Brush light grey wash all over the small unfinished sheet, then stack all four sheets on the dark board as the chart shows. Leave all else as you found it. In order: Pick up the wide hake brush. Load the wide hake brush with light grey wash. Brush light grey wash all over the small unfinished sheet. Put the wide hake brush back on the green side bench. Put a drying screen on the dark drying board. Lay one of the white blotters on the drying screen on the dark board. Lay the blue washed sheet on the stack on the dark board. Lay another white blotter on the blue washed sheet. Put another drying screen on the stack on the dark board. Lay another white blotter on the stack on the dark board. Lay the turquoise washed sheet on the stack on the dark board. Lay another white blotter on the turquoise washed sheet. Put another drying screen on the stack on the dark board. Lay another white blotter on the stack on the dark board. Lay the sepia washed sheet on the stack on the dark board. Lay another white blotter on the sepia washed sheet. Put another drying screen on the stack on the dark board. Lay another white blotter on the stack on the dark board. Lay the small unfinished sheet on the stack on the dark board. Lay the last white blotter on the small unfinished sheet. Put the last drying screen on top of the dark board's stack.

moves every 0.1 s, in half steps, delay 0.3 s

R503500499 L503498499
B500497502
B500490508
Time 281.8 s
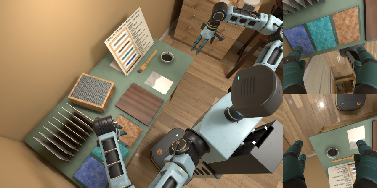C564 R600681420500600500424500435112t519434631i519566631m481566631r481434631e670630390 L474700285500600500576500565112t519566631i519434631m481434631r481566631e506646215

B500480518
B501470527
B502461535
B503452542
B503444549
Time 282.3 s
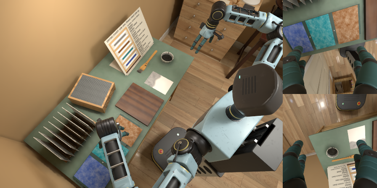C564 R599681424500600500427500432112t519434631i519566631m481566631r481434631e671630397 L479700283500600500573500568112t519566631i519434631m481434631r481566631e515646216

B503438554
B504434559
B505431562
B505429563
B504428563
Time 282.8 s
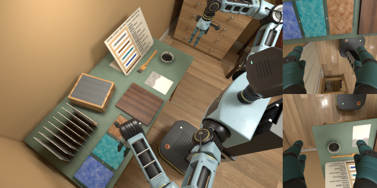C564 R596681442500600500440500420112t519434631i519566631m481566631r481434631e671630427 L503700282500600500560500580112t519566631i519434631m481434631r481566631e549646221

B504429562
B504433560
L501500498 B504437556
B504443550
B503450544
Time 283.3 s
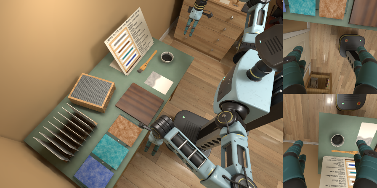C564 R587681463500600500459500409112t519434631i519566631m481566631r481434631e663629465 L531699286500600500541500591112t519566631i519434631m481434631r481566631e589646237

B502458537
B501467529
B501477520
B500488511
hold
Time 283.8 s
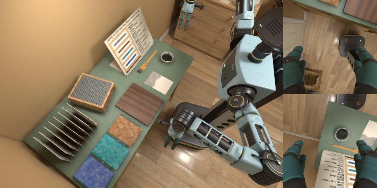C564 R579681476500600500473500404112t519434631i519566631m481566631r481434631e654629489 L549699293500600500527500596112t519566631i519434631m481434631r481566631e614646252

hold
hold
hold
R503500503
hold
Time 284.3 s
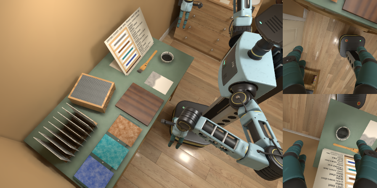C564 R577681476500600500475500403112t519434631i519566631m481566631r481434631e652630492 L551700293500600500525500597112t519566631i519434631m481434631r481566631e617646254

hold
L503500499
hold
hold
hold
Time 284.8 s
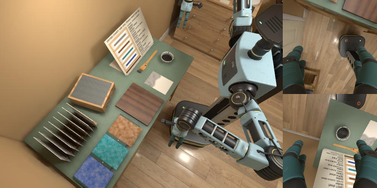C564 R577681477500600500475500403112t519434631i519566631m481566631r481434631e652630491 L551700293500600500525500597112t519566631i519434631m481434631r481566631e617646254

L502500501
R502510501e498510499 L502508501e498512499
R503526499e498526499 L503526499e498528499
R503546499e500544500 L503546499e500544500
R502560501e499556502 L503560499e500556500
R502568501e499562502 L502568501e500558500
R502564501e499562502 L502564501e498560499
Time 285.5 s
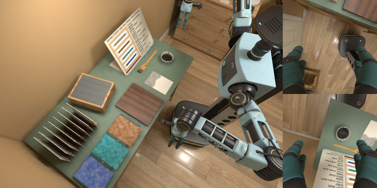C564 R577684477500600500475500403112t519434631i519566631m481566631r481434631e652632492 L552703293500600500525500597112t519566631i519434631m481434631r481566631e617649254

R503552499e501556498 L502552501e498558499
R503532499e499540497 Le498546499
hold
hold
hold
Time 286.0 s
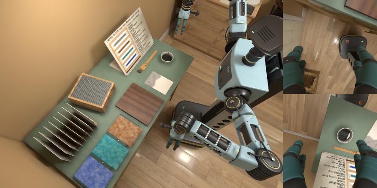C564 R577695477500600500475500403112t519434631i519566631m481566631r481434631e652643492 L552714293500600500525500597112t519566631i519434631m481434631r481566631e617659254

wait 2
L504500506503500499500
L504500523512498496500e495496502
L504496549526496493500e490494503
L505490579543492489500e484490507
L503478611558488485500e477486508
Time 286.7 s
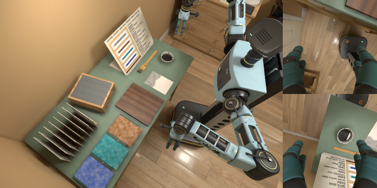C564 R577696477500600500475500403112t519434631i519566631m481566631r481434631e652644491 L552715294500600500525499597112t519566631i519434631m481434631r481566631e617661254

L500462640575482481500e472486510
L492440663590474476500e465486512
L480412677601464469500e461488512
L464382680610454462500e455488514
L443356669616446454500e453492515
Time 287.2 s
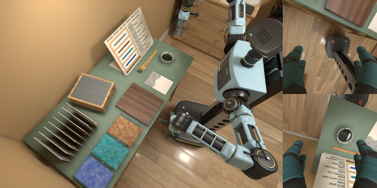C564 R577696476500600500475500403112t519434631i519566631m481566631r481434631e652645491 L552711312508595531518468593112t519566631i519434631m481434631r481566631e613659256

L419336648619436447500e450498517
L392328618616430437500e448504516
L370334581612426431500e449512514
L355352545604426423500e452518513
L347380511594428422500e457520511
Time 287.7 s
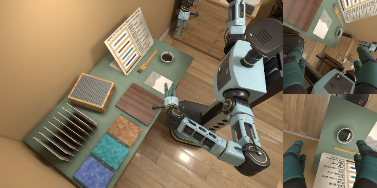C564 R577696477500600500475500403112t519434631i519566631m481566631r481434631e652645491 L544687346508549587477416549112t519566631i519434631m481434631r481566631e604656259

L350412487583434422500e459524510
L362442472573442426500e465526507
L382466465561452434500
L406484466548462444500
L433494473534472458500
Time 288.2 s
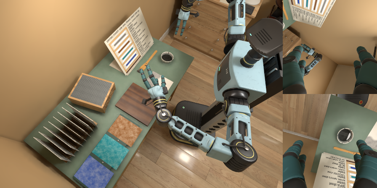C564 R577696477500600500475500403112t519434631i519566631m481566631r481434631e652645491 L516661354475493596431432477112t519566631i519434631m481434631r481566631e595658262

L460498482522482472500
hold
hold
hold
hold
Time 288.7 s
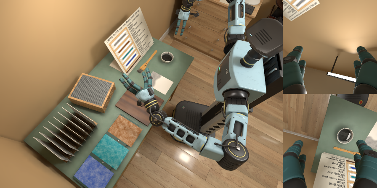C564 R577696477500600500475500403112t519434631i519566631m481566631r481434631e652645491 L499658348451480585422466447112t519566631i519434631m481434631r481566631e592661263

hold
hold
hold
L505498498
hold
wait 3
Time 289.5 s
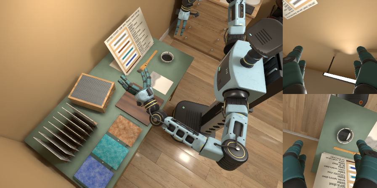C564 R577696477500600500475500403112t519434631i519566631m481566631r481434631e652645491 L499658348450480584422468446112t519566631i519434631m481434631r481566631e593661263

L503498499
L498496488503498497500
L489492468508492490500
L480486438514484482500
L468482407525478471500
L462480379535472462500
L455482359549468453500e536558469
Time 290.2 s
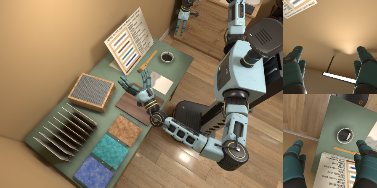C564 R577696477500600500475500403112t519434631i519566631m481566631r481434631e652645491 L498657346447480583423471444112t519566631i519434631m481434631r481566631e594662261

L452490347566466444500e532582470
L449500348581468438500
L448512362595472435500e509608484
L446522392606478435500e488616502
L443528432616486437500e467622517
